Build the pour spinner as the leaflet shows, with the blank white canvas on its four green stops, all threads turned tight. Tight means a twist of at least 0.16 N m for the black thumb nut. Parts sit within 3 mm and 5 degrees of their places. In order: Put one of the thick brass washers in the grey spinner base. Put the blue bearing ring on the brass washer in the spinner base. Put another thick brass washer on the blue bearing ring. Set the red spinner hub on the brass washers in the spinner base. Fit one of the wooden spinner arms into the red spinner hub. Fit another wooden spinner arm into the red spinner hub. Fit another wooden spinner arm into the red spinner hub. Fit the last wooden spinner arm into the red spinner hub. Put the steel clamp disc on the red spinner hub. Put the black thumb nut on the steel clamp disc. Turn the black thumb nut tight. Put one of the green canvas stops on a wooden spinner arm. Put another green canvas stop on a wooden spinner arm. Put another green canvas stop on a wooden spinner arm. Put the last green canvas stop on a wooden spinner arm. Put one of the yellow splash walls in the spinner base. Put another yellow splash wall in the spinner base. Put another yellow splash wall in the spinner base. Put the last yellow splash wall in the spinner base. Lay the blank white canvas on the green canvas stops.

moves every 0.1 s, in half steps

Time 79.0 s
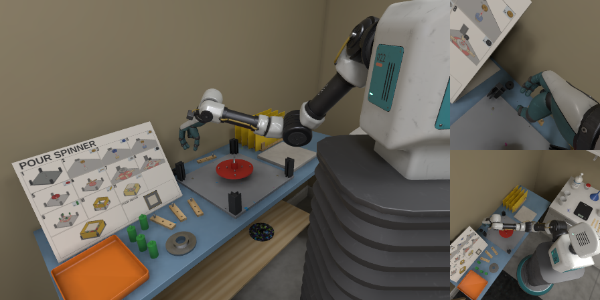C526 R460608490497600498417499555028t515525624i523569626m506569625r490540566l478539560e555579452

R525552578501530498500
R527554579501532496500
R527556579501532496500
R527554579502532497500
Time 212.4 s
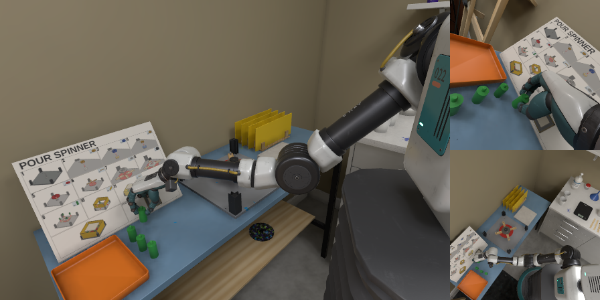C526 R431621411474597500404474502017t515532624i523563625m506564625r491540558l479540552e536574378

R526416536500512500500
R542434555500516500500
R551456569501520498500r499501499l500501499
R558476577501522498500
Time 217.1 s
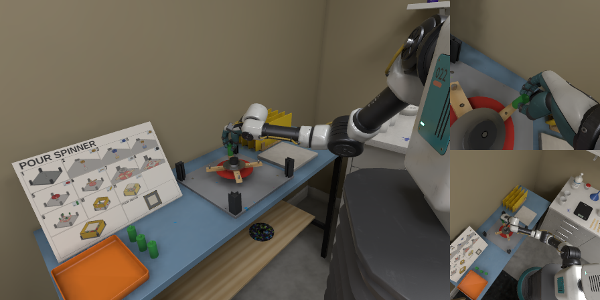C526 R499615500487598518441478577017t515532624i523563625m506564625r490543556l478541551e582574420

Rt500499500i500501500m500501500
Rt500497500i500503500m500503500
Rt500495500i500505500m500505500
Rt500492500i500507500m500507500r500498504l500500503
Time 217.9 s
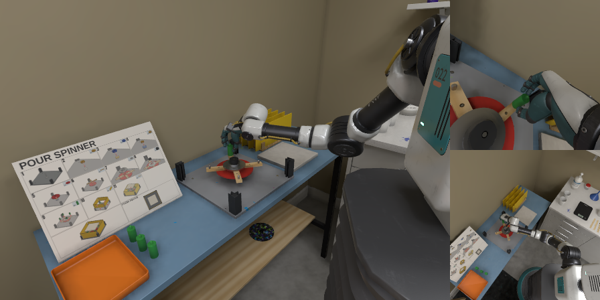C526 R499615500487598518441478578034t514522624i523571625m506571625r490541562l479540556e582574420

R495446494r500500502l500500502
R486442475498490499500r500500502
R477460451497480498500r500500502
R464482427497472498500l500500501
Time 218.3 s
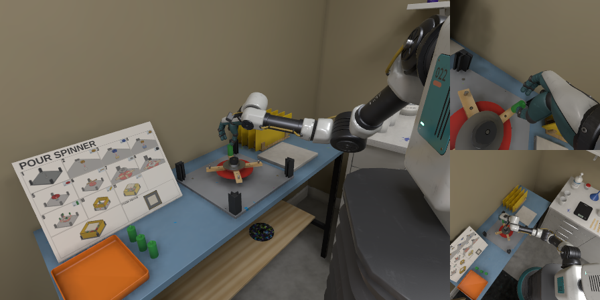C526 R497604495486598516436479574034t514522624i523572625m507572626r490541565l478539558e584572423

R455498413497464498500r500499501
R453508409496462495500
R454512407496462495500
R452512406496462495500
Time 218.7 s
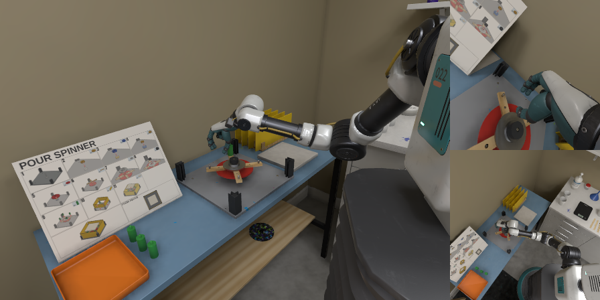C526 R488605474486598510416483552034t514522624i523572625m507572626r490540566l478540559e583576418

R453514409496462495500
R453514409498462496500
R453514409498462496500
R452514406498462496500
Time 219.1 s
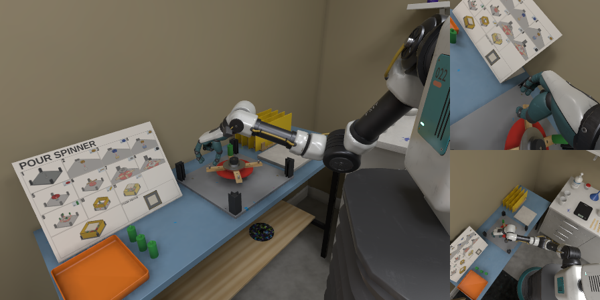C526 R478608455487599504405486527034t514522624i523572625m507572626r490540566l478540559e576580410

R453514409498462496500
R454514407499462494500
R454514410499464494500
R454514407499462494500
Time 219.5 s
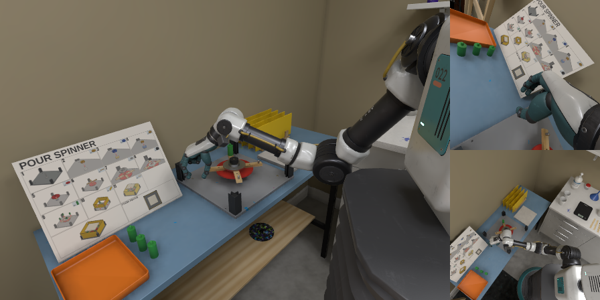C526 R470610438489599501401489504034t514522624i523572625m507572626r490540566l478540559e566583400

R452514406499462494500
R453514409499462494500
R453514409501462496500
R454514407501462496500
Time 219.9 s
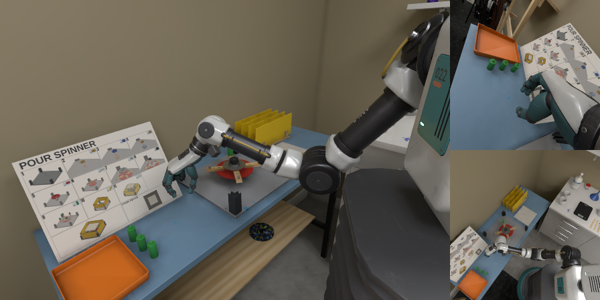C526 R460613416493600498404493472034t514522624i523572625m507572626r490540566l478540559e553582389

R454514407502464494500
R454512410502464494500
R454514407502462497500
R453518409502462497500
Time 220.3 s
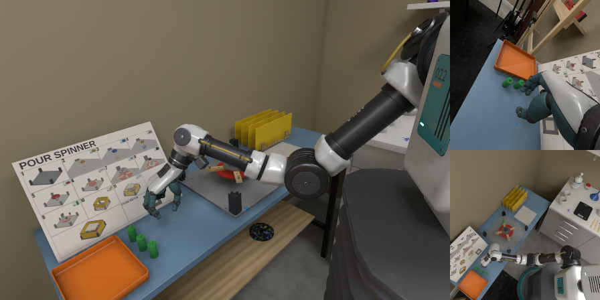C526 R451615396497600499415497447034t514522624i523572625m507572626r490540566l478540559e542578379

R454524410502464497500
R461534422502470497500
R471540442502478497500
R480530466501488498500
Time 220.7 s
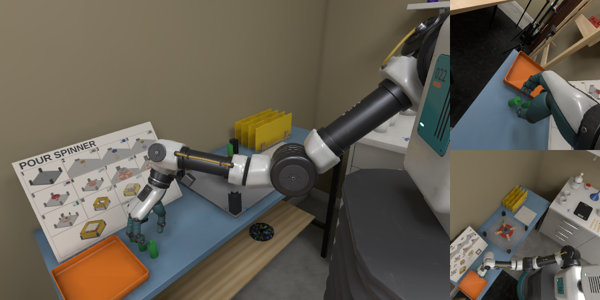C526 R444621382500600500427500432034t514522624i523572625m507572626r490540566l478540559e532571371

R491512489500496500500
hold
hold
hold
R496502499
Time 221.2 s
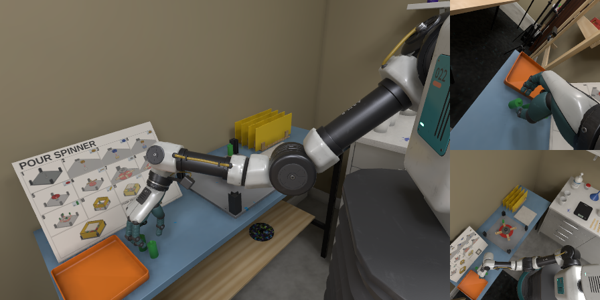C526 R444623381500600500428500431034t514522624i523572625m507572626r490540566l478540559e531570371

R494502501
R493504502
hold
hold
hold
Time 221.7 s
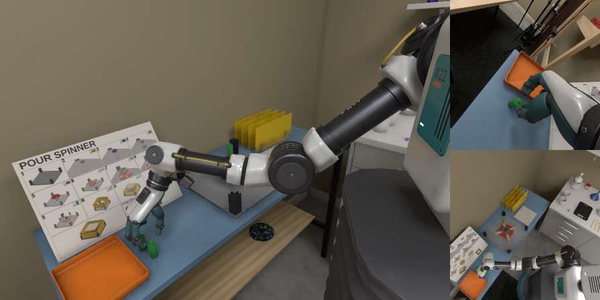C526 R444623382500600500428500431034t514522624i523572625m507572626r490540566l478540559e530569371

R499520502
R500538503
R499540502
R497532500
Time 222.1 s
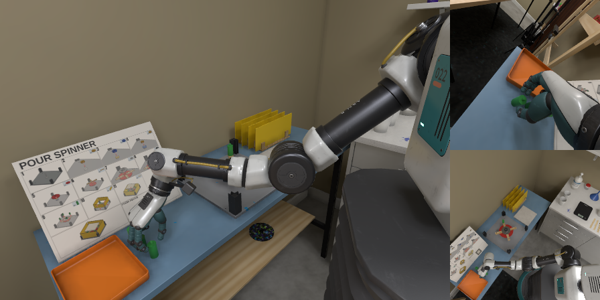C526 R444628382500600500428500431034t514522624i523572625m507572626r490540566l478540559e531569372

R496520499
hold
R496502499
Rt501505501i501496501m500493500
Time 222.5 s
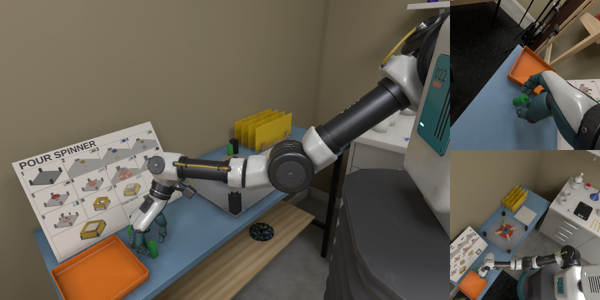C526 R444630382500600500428500431034t514522624i523571625m507572626r490540566l478540559e530569372

Rt501511501i501490501m500487500
Rt500511500i500489500m500487499
Rt500511500i500491500m500493500
Rt500500499i500493499m500499499
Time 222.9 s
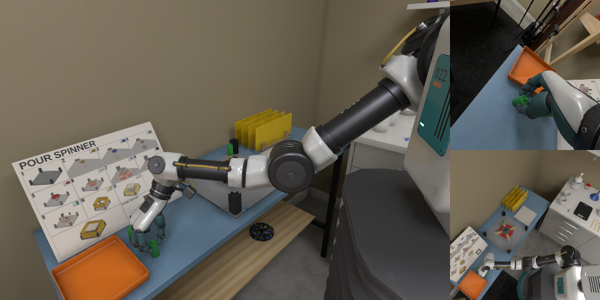C526 R444630382500600500428500431018t515529626i524561626m507563627r490540566l478540559e530569372

Rt501509497i499497499m499494497l501500500
Rt501517494i498494497m499490495r500500497l501500498
Rt502519494
Rr500500497l501500497
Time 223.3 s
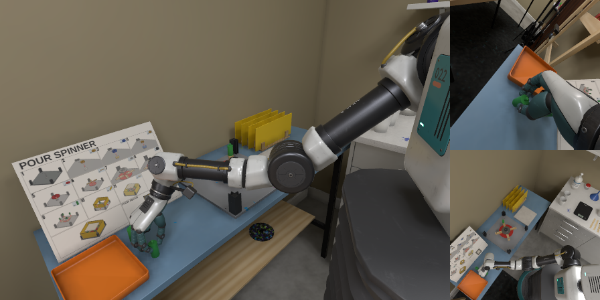C526 R444630382500600500428500431016t515530624i523561625m506562626r490540563l479540557e530569372

Rt501516495r500500497
Ri499493498r500500497l500500498
Rr500500497l500500498
hold
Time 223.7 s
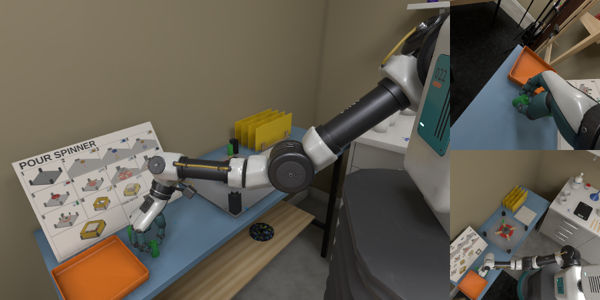C526 R444630382500600500428500431016t516530624i523561625m506562626r490540560l479540555e530569372

R496498499r500501497l500501498
R496468505
R502438514498502499500
R512430541500508500500r499501498l500501498
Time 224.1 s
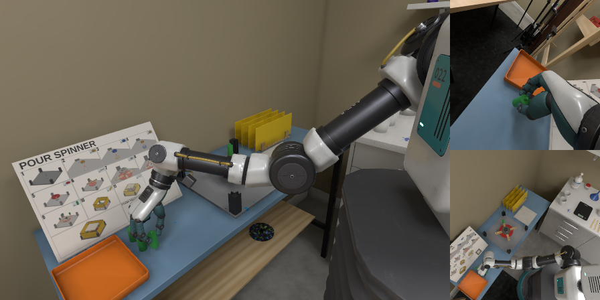C526 R445621385500600500427500432016t516530624i523561625m506562626r490541558l479541553e531570373

R523442566500514500500t500518495i499492498m500490496
R529458586498518499500t501520493i499491497m499489495
R532472595498520499500t501522493m499488495r500502499
R534482599501520498500t501519494i499492497m499489496
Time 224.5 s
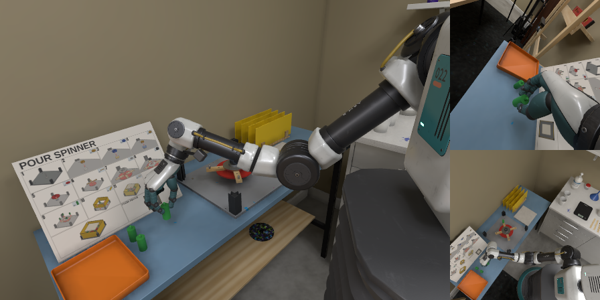C526 R452613403500600499419499442015t515530624i524560625m506562626r490542556l478542551e537574382

R534486596501520498500t500516495i499494498m500491496
R534488599500520500500
R534488599500520500500
R534488599500520500500
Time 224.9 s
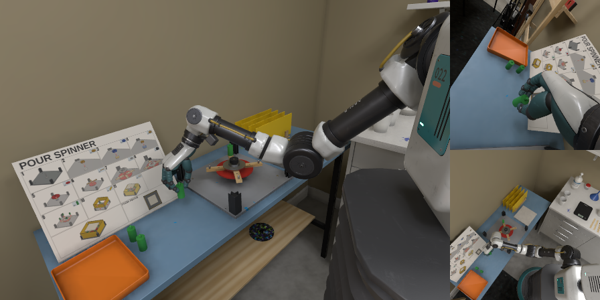C526 R460610424500600500411500454016t515530624i524560625m506562626r490543556l478541551e545575395

R534488599501522498500
R537488599501522498500
R535488598500520500500
R534488596500520500500
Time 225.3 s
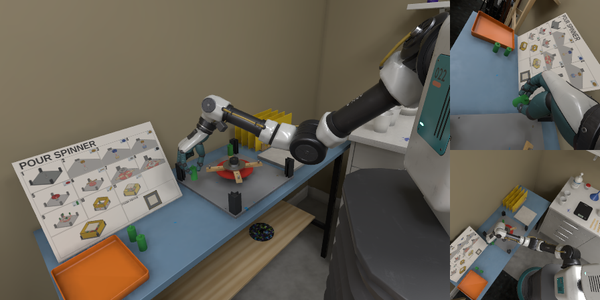C526 R468607446500600500405500469016t515530624i524560625m506562626r490543556l478541551e552572409

R533488598500520500500
R535492598500520500500
R535498595500520500500
R528512580501518498500
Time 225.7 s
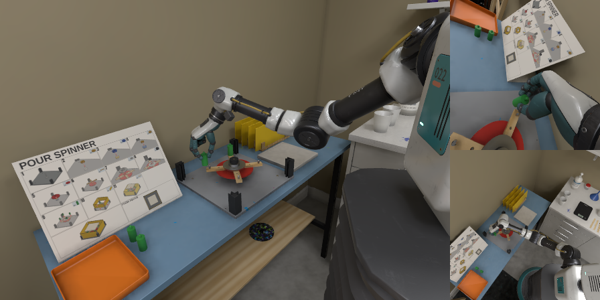C526 R476605467500600499401500483016t515530624i524560625m506562626r490543556l478541551e558566420

R519524559501512498500
R510520530501506498500m500490496
Rt501515496i498494498
R498502496502500501500
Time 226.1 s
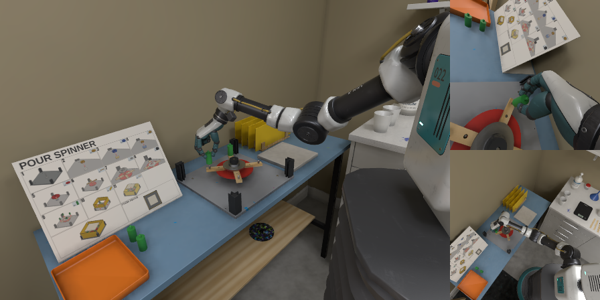C526 R478608473500600500401500487016t515530624i524560625m506562626r490543556l478541551e558563422

hold
hold
R498508496
R498516493
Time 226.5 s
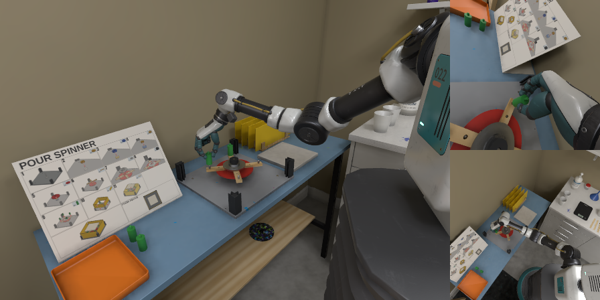C526 R478610473499600500401499487016t515530624i524560625m506562626r490543556l478541551e558564422

R496518492
R496518495
R498518496
R498518496
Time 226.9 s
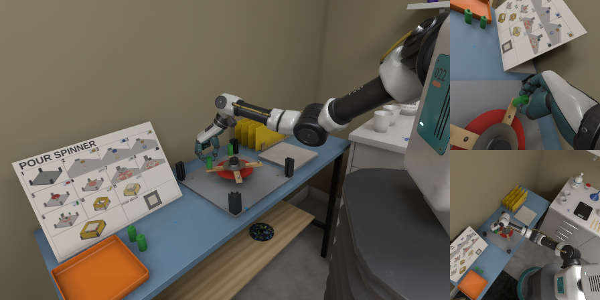C526 R478613472500600500401500487016t515530624i524560625m506562626r490543556l478541551e558564421

R498514496
hold
hold
hold
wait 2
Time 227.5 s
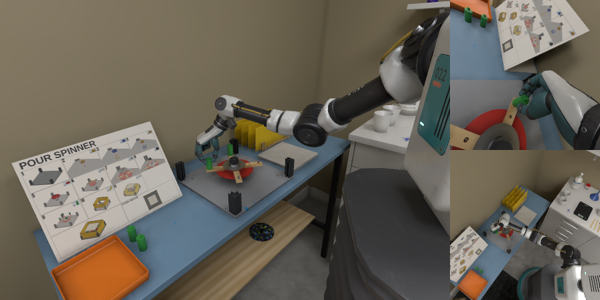C526 R478614473500600500401500487016t515530624i524560625m506562626r490543556l478541551e557564421

R502500494
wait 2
R498502496
hold
Rt501513496i499495498m500493497
Rt500505499i500498499m500497499
Rt500499500i500501500m500501500
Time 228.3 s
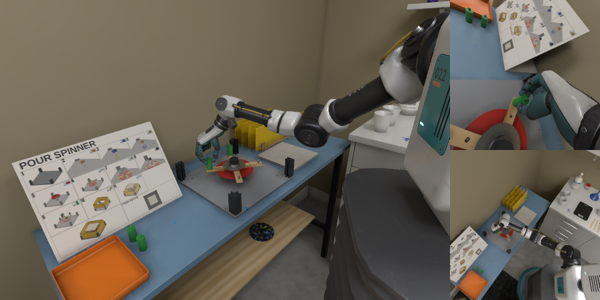C526 R479614472500600500401500487017t515529625i524561625m507562626r490543556l478541551e558565421

Rt500497500i500503500m500503500
Rt500495500i500505500m500505500
Rt500492499i500510500m500510499r500499502l500499503
Rt500494500m500507500r500498506
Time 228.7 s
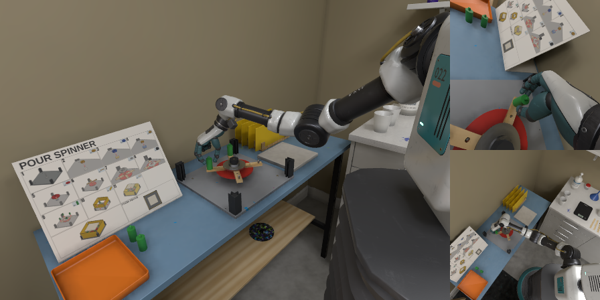C526 R479615472500600500401500487027t515525624i524566625m506568626r490543556l478541552e558565421

Rt500497500r500499504l501498506
R498496496r500499503
R498468496t500501500r500498504l500500503
R496436492l500500502
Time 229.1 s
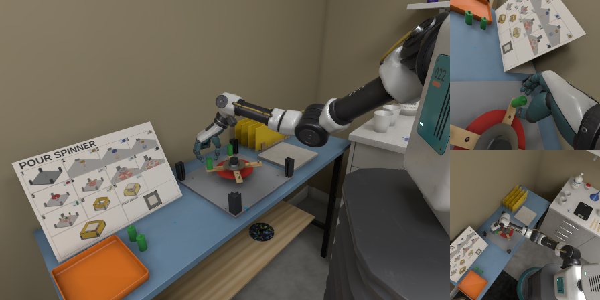C526 R478610472499600500401499487035t515522624i524572625m507572626r490540563l478540557e559565421

R484430468r500499503l500500502
R468446439500498497500r500500502
R455476415498496499500
R446496404500496500500r500501501
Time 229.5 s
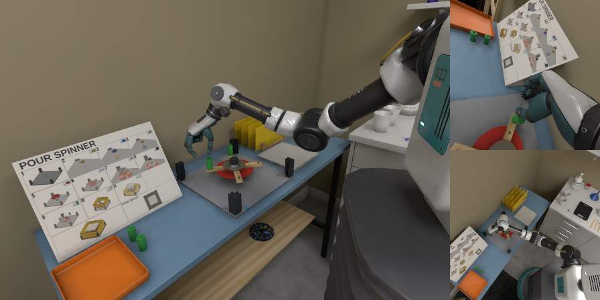C526 R472600459499600500401499486035t515522624i524572625m507572626r490539565l478539559e557567418

R447516400500496497500
R447522402498496499500
R448524405500496500500
R448526405500496500500
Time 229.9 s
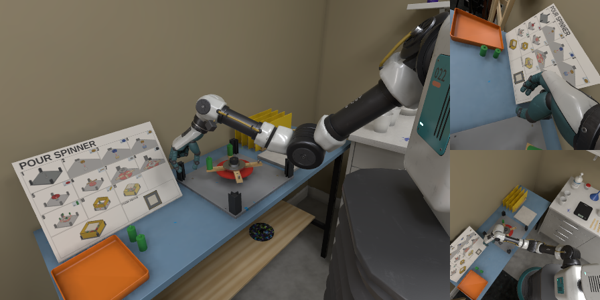C526 R461605439500600500401500483035t515522624i524572625m507572626r490540566l478539559e549573405

R446526401500496500500
R446524404500496500500
R447524402500496500500
R449524403500496500500
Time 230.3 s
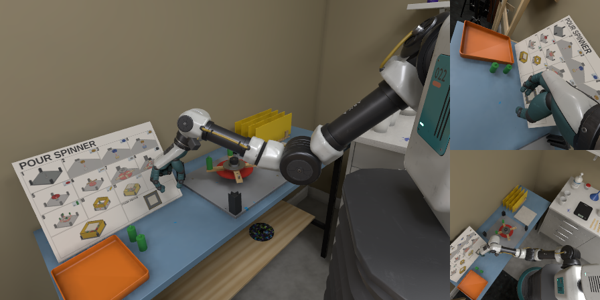C526 R452609421500600499402500481035t515522624i524572625m507572626r490540566l478539559e541575389

R448526405500496500500
R446526404500496500500
R448530405501496498500
R450532409
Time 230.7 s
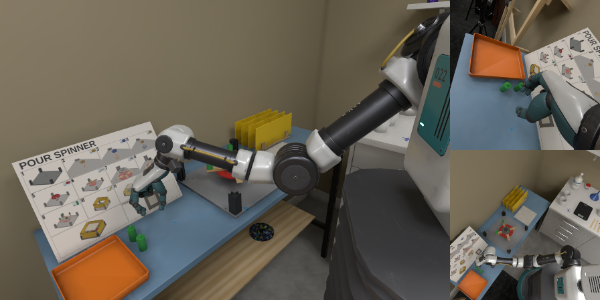C526 R440615398501600500403501477035t515522624i524572625m507572626r490540566l478539559e534572375

R456542421502498501500
R465548440500498503500
R479538465
hold
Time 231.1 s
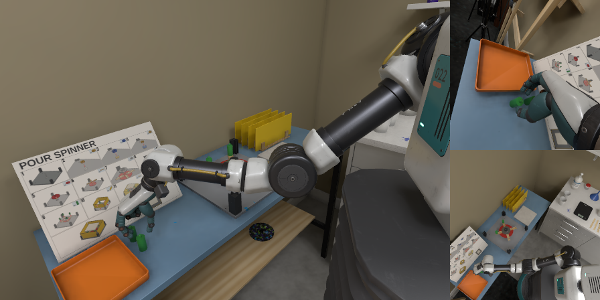C526 R435622388500600500403500476035t515522624i524572625m507572626r490540566l478539559e530569368

R496502499500500500500
hold
R496504499
R494520501
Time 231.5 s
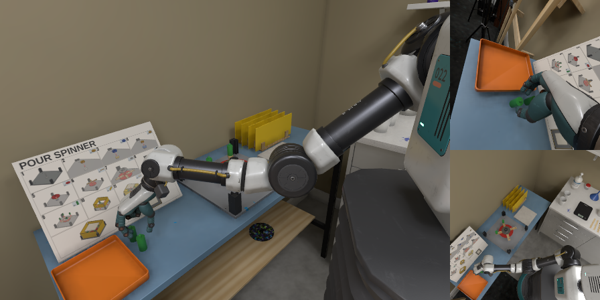C526 R435623388500600500403500476035t515522624i524572625m507572626r490540566l478539559e530569368

R492538504
R494542505
R496534502
R496522499500498500500
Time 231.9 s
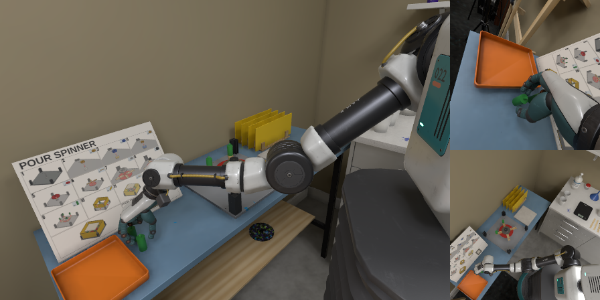C526 R434630389500600500403500476035t515522624i524572625m507572626r490540566l478539559e529568369

hold
hold
R497504498t500505500i500496500m500494499
Rt500512500i500489500m500487499
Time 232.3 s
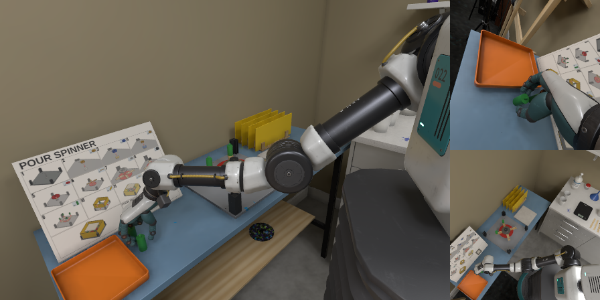C526 R434630389500600500403500475030t515524624i524570625m507569625r490540566l478539559e528567370

Rt500512500i500489500m500487500
Rt500511500i500489500m500493500
Rt501506498i499500499m499499498
Rt501514495i499498498m499495496r500500497l501500498
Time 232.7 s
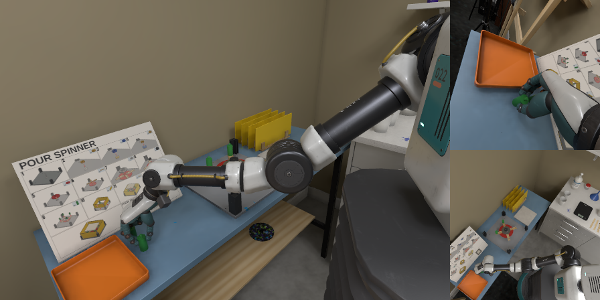C526 R434630388500600500403500475018t515530625i524562625m506564626r490540566l478539559e528567370

Rt502515494m499494496
Rt501512496i499496498r500500497l501500497
Rt500512496i499493498m500490497r500500497
Rr500500497l500500498
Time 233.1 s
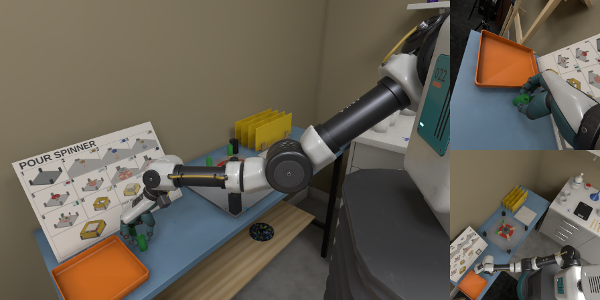C526 R434630388500600500403500475016t516532624i523563624m506564625r490540562l479539556e528567370

Rr500500497l500500498
hold
Rt500514496r500501497l500501498
R493502500
R492504501
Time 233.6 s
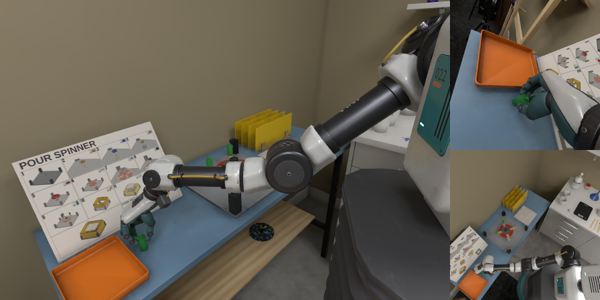C526 R434630388500600500403500475016t516531624i524562624m506563625r490541558l479540553e528567370

Rt499514496i499495499r499501498l500501498
hold
hold
R499468502500504500500r500502499
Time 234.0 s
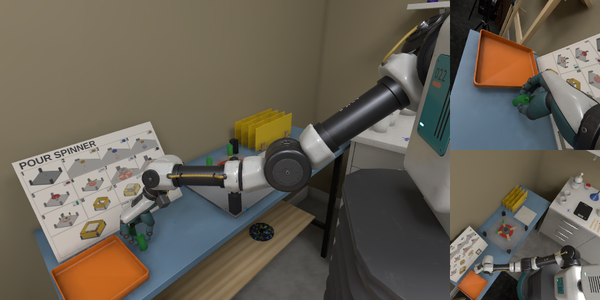C526 R434630389500600500403500475016t515531624i523562625m506563625r490542556l478541552e528567370

R506434509500508500500
R526428529500518500500t500515495m500491496
R547442547500530500500t501517495i499494498m500490496
R559462558501536498500t501519494i499493498m500489495
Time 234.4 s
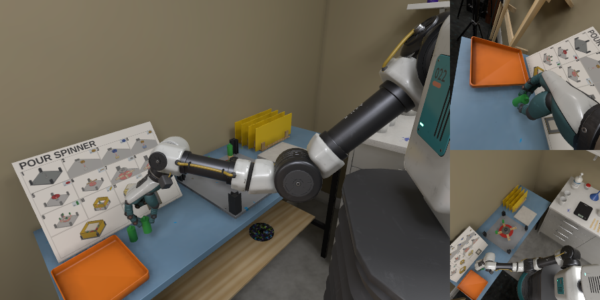C526 R438618393500600500401500484016t515531624i523562625m506563625r490543556l478541551e535574369

R561478562500538497500t501520494i499492498m499488495
R558492562500538497500
R558494562500540500500t501520493
R561494562500540500500
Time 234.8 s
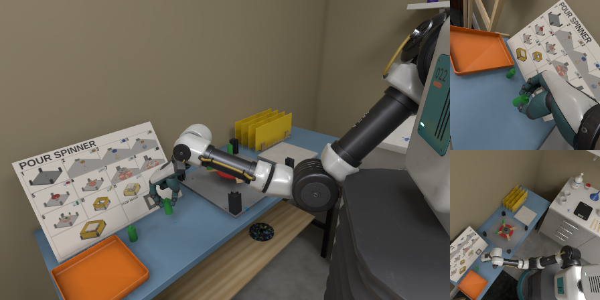C526 R453613408500600500401500516016t515532624i524562625m506563625r490543556l478541551e545582371

R561494559501538498500
R560494561501538498500t500516495i499494498m500489496
R560494561501540498500t500518494i499492498m500488495
R560494561498538499500t500513496i499495498m500491496
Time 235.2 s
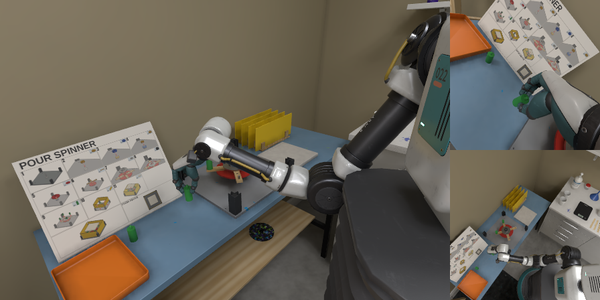C526 R467611421500600500410500543016t515532624i524562625m506563626r490543556l478541551e555586376

R560494561498538499500
R561494562501538498500
R560494561501538498500
R560492561501538498500
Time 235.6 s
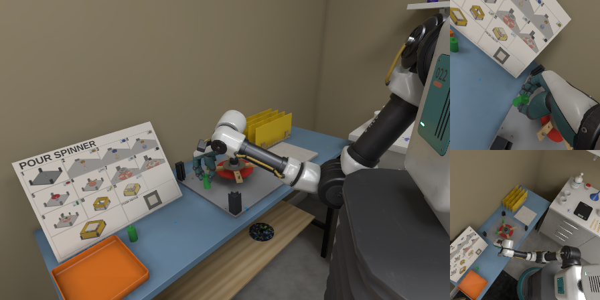C526 R481609435500600500425500567016t515531624i523562625m506563625r490543556l478541551e564589384

R560492561501540498500
R558494560501540498500
R558494560500538500500
R560492561500538500500
